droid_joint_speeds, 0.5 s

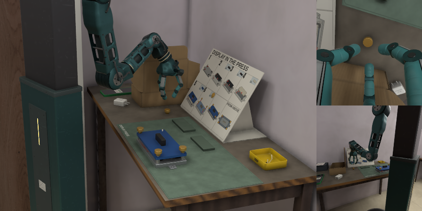R joints -8 5 114 -28 -89 -142, 444 -5 87, 0 -1 -100, -78 62 -1, 37, tips 0 -27 153, 23 13 153, -23 13 153. Torso joints 723. Base. Camera -915 -1381 731, 65 68 -34, 73 -68 2

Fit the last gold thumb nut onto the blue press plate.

[0.00, -0.01, -0.07, 0.04, 0.10, -0.02, 0.75, 0.000, 0.000, 0.000, 0.000, 0.000, 0.000, 0.000, 0.000, 0.000, 0.000, 0.000, 0.000, 0.000]
